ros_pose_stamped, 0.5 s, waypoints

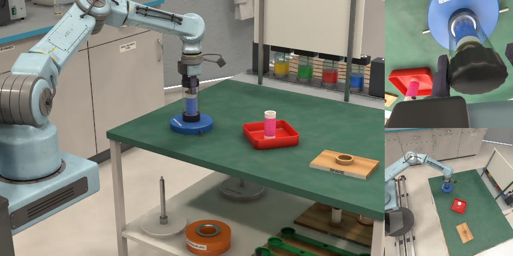R 709 7 135, 0 0 -100, 55 84 0, 68. Base. Camera -799 -1170 762, 73 57 -37, 61 -79 -2
pose: {position: {x: 0.7085, y: 0.0067, z: 0.1354}, orientation: {x: 0.286, y: 0.958, z: 0.000, w: 0.002}}
gripper: {position: 0.0677}
base: {forward: 0.0000, left: 0.0000, turn_left: 0.000}

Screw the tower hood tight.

pose: {position: {x: 0.7323, y: -0.0027, z: 0.1351}, orientation: {x: -0.132, y: 0.991, z: 0.000, w: 0.003}}
base: {forward: 0.0000, left: 0.0005, turn_left: 0.000}
